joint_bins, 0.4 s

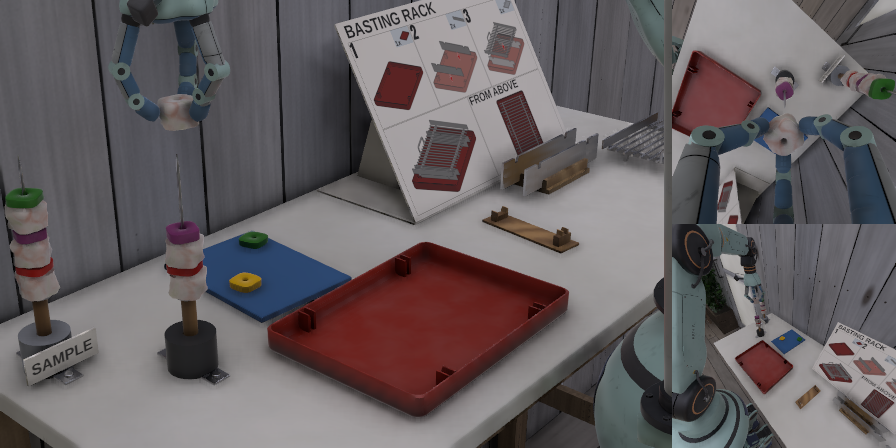R joints -36 21 78 -4 76 31, 431 305 296, -1 0 -100, 100 10 -1, 37, tips 0 -26 145, 23 13 146, -23 13 146. Torso joints 287. Base. Camera -360 940 618, 61 -67 -41, -74 -67 -1

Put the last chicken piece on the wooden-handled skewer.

123 131 137 127 117 134 40 128 128 128 128 128 128 128 128 128 128 128 128 128
